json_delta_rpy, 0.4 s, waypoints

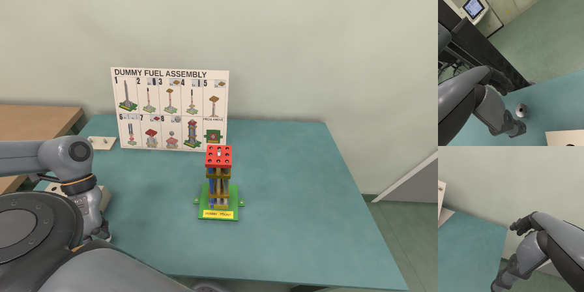R 502 -257 431, -4 26 -97, 99 17 0, 96, tips 17 -13 122, 29 106 123, 6 107 125, -18 107 121. L 151 374 63, 0 0 -100, 77 64 0, 66, tips 16 -5 124, 27 -88 125, 6 -88 125, -13 -40 66. Base. Head 22 47. Camera 123 30 563, 63 26 -74, 38 -93 0

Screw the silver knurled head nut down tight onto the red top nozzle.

{"right": {"position": {"x": 0.5, "y": -0.1, "z": -0.5}, "thumb": {"thumb_x": -0.1, "thumb_y": 0.1, "thumb_z": 0.0}}, "left": {"position": {"x": -0.5, "y": 1.5, "z": -7.7}, "rotation": {"roll": -0.1, "pitch": 0.0, "yaw": -0.5}, "thumb": {"thumb_x": 0.1, "thumb_y": 0.1, "thumb_z": 0.0}, "index": {"index_x": -0.4, "index_y": -0.5, "index_z": -0.1}, "middle": {"middle_x": 0.0, "middle_y": -0.5, "middle_z": 0.0}, "ring": {"ring_x": -0.3, "ring_y": -0.8, "ring_z": -0.7}}, "head": {"pan": -0.1, "tilt": 0.0}}
